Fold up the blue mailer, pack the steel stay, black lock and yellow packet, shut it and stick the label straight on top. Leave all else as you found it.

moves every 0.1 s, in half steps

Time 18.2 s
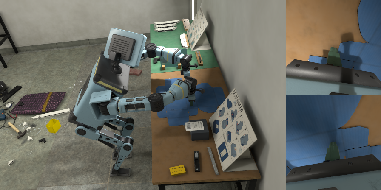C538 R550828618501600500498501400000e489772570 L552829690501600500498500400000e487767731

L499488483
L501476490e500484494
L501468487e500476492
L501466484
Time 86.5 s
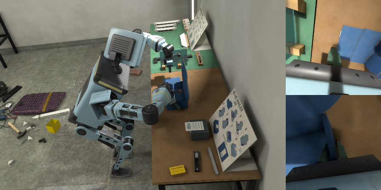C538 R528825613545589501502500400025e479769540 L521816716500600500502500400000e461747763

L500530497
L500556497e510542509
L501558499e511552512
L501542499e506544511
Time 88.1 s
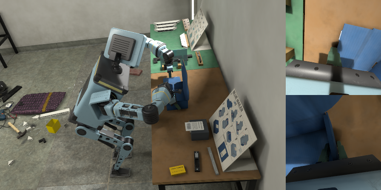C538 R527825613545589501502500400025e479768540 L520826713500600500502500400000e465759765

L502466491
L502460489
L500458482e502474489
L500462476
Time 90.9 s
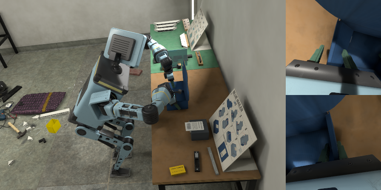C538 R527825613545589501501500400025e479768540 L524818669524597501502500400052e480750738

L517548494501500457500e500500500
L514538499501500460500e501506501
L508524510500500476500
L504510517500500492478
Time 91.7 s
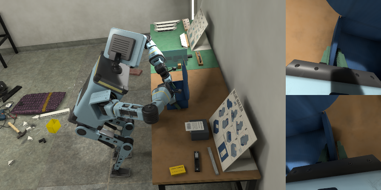C538 R527825614545589501501500400025e479768540 L526824672546589500502499400018e479751742

hold
hold
hold
L509504508513500501511
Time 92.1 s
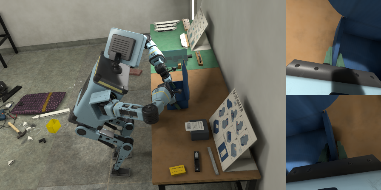C538 R527825613545589501502500400025e479768540 L527824672546589502502501400009e479751741

L516504518523502502500
L515504513517500502500
L507504507
L503510506503500500500
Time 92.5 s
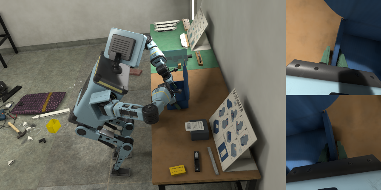C538 R527825613545589501501500400025e479768540 L529824674545589510502510401021e481750738

L500518506
L500524506
L500524506
L500530506e504506496
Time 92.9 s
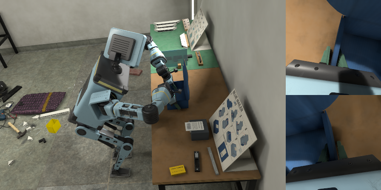C538 R527825613545589501501500400025e479768540 L529826674545589510501510401021e481752738

L500534506
L500534506
L502530504500498497504
L503514497490500496500
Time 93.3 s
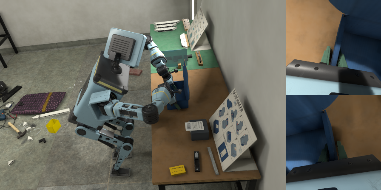C538 R527825613545589501501500400025e479768540 L528827674543590509502509400024e481751737

L504500490480500495500
L505496491484500494500
hold
L501500499498500496500
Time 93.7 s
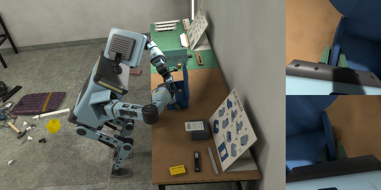C538 R527825613545589501501500400025e479768540 L529826672544590501502500400024e480753741

hold
hold
hold
R506500497496502499504 L504502504504502498504
R507490495493502502500 L506494505507502501500
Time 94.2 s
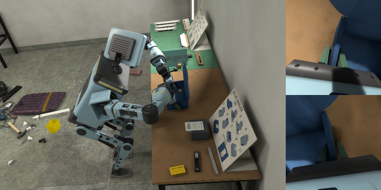C538 R527825613545589499501499400029e479768541 L529826672545589501501501400029e480753741

R504454498498502511500 L503456506505500513500
R494414503503500524500 L494412500498500526500
R487394505506500529500 L483390495496504529500
R487400505506500529500 L471396496498512526500e489480506
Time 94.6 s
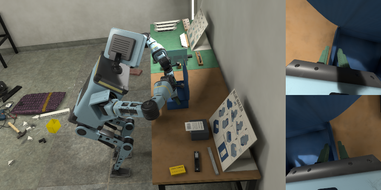C538 R527810613531595499501499400029e479760543 L527810673531595501500501400028e478747741

R494440503502500518500 L458418508506528517500e491502519
R499480501 L450446522513544506500e483504533
L457478545516558501500
L469502561515564498500
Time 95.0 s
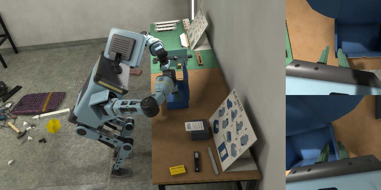C538 R526802613523597500501500400029e479757545 L518798677524597500470508405028e474747748

L478518569517566496500
L483522566517562496500
L489514542511540499500
L497506516
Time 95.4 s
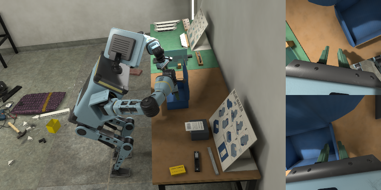C538 R526802614524597500501500400029e479757545 L514801690526597499434517427028e467752760

hold
hold
hold
hold
L499500499
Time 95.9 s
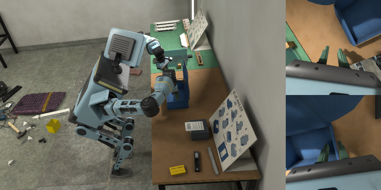C538 R526802613524597500501500400029e479757545 L514801690526597500434517427028e467752760

R499500499 L497498500
hold
hold
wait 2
B501497498
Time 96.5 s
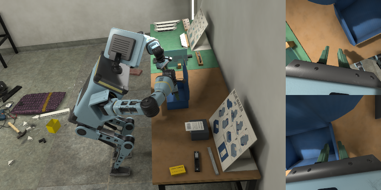C538 R526802613524597500501500400029e479757544 L514801690526597500434517427028e467752760

B503493495
B504490493
B505487491
B506484488
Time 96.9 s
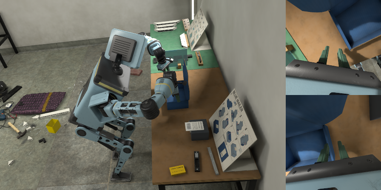C538 R527802607524597500499500400029e479757539 L516801684526597499432517428028e470752754

B508480486
B509477484
B510475482
B510473480
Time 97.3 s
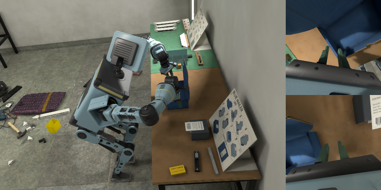C538 R528802593524597499495500400029e477757524 L521801670525597498429517431028e479752740

R500500500 L500500500 B511470478
B512468477
B513466475
B514464474
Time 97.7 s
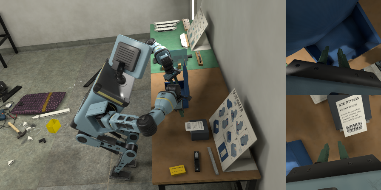C538 R529802570523597497488500401029e473757504 L527801647525597497425517436028e490752720

B514463474
B514461473
B515461472
B515460471
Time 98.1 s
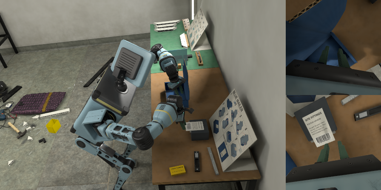C538 R528802538523597495479500402029e467757481 L533801615525597494419517443028e502752694

B515460471
B515460471
B515461472
B514462473
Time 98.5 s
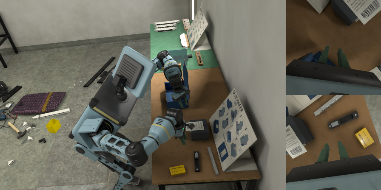C538 R524802508523597493471500404029e459757457 L536801585524597492415517451028e512752666

B514462473
B514463473
B513465474
B512467476
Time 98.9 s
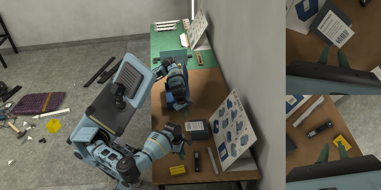C538 R518802481522597491463500407029e449757435 L536801557524597490411517458028e519752639

B512469478
B511471480
B510473481
B509476483
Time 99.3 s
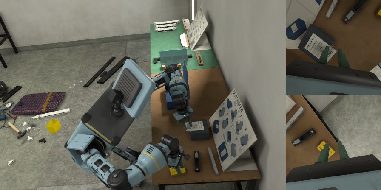C538 R512802460521597490457500410029e440757418 L535801535523597489409517463028e522752618

B508479485
B507482487
B506486489
B505489491
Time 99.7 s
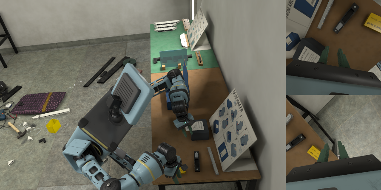C538 R507802447521597489454500411029e434757408 L533801520523597488407517467028e524752604

B503492494
B502495497
hold
hold
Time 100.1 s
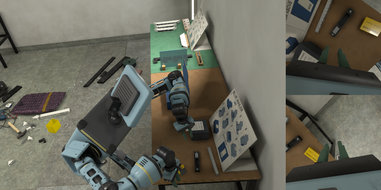C538 R506802443521597489453500412029e432757405 L532801516522597488407517468028e525752600

L531512477503508506503
L560524455509514511500
L575532444512518514500
L575532444511518515500e512514424
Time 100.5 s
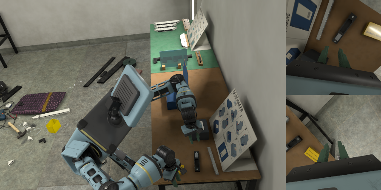C538 R506802443521597489453500412029e432757405 L543805509515599491403512477031e527755591

L572530447509518514500
L572528447509518511500
L568528448509516511500
L564524453509514511500
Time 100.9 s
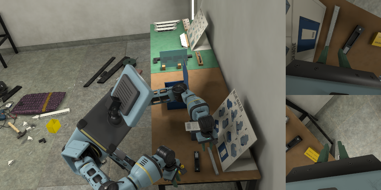C538 R506802443521597489453500412029e432757405 L558811498503600497401503490031e529760571

L546518467507510507500
L520508483501506501500
hold
hold
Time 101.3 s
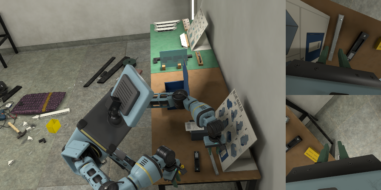C538 R506802443521597489453500412029e432757405 L564814493500600500400500495031e527762561

hold
L499532499
L494558500
L496560502501502501500
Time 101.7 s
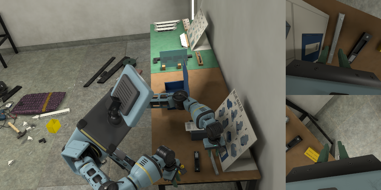C538 R506802443521597489453500412029e432757405 L564818493500600500400500495031e528766562

L497542500
L496534499
L496530499
L497518500
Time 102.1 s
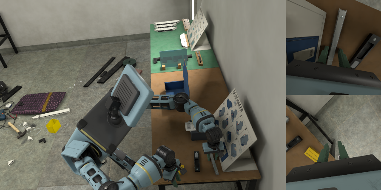C538 R506802443521597489453500412029e432757405 L563827493500600500400500496031e528770562

hold
hold
L500500500500500500469
hold
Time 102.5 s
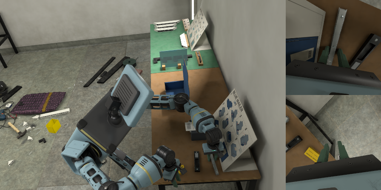C538 R506802443521597489453500412029e432757405 L563829493500600500400500496021e528770562

hold
hold
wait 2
R486498465507516498500 L499456501
R468498431515532495500 L496414504499500499500
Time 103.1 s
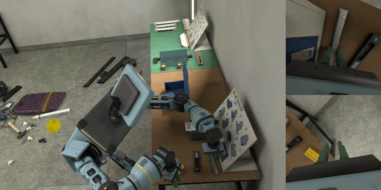C538 R505802441521597490449502414029e430757404 L563826494500600500400500496017e528769563

R459498414517538494500 L481398515500500494500e499442528
R462498417517538494500 L465410530501500490500e501444550
R465496420517538494500 L454420542501502487500e499450564
R463496418515538495500 L447428547499502489500e496454567
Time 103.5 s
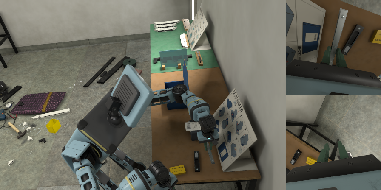C538 R497802423523597496427515433029e415761395 L556806499507600500400507497017e528757572

R462498417517538496500 L443430548501500487500
R466498424515534495500 L442430550501500487500
R481498453508522497500 L443432548501500487500
R494498483 L443432551501500487500
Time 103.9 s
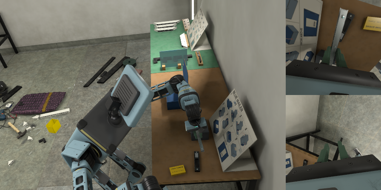C538 R491801408526597500414523454029e403764391 L544791509517598500402517497017e526749585

R500500500500500500500 L445432552501500487500
R500500500 L449436548501500487500e479462541
L466460529502500491500
L486486509
